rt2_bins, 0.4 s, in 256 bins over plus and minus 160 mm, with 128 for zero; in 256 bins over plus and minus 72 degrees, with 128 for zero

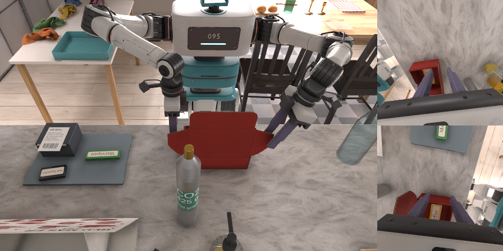R 465 -155 124, 0 1 -100, -100 -1 0, 66. L 558 155 175, 0 -32 -95, 100 -2 1, 45. Base. Camera 1107 -127 776, -71 3 -70, 2 100 2

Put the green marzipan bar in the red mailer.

0 131 31 127 128 128 130 123 128 127 127 128 128 128 245 128 128 128
